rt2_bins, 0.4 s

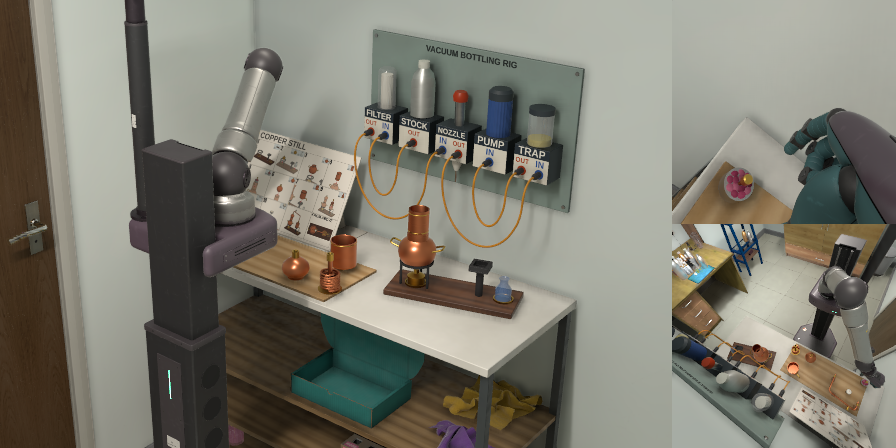R 382 433 152, 1 2 -100, -9 100 2, 49, tips 15 3 124, 15 90 125, 6 44 74, -10 40 66, -21 39 60. Base. Camera -1631 -1690 1354, 72 57 -40, 63 -78 1

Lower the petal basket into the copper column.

0 125 138 104 127 130 130 125 128 128 128 128 128 128 128 128 128 128 128 128 128 128 128 128 128 128
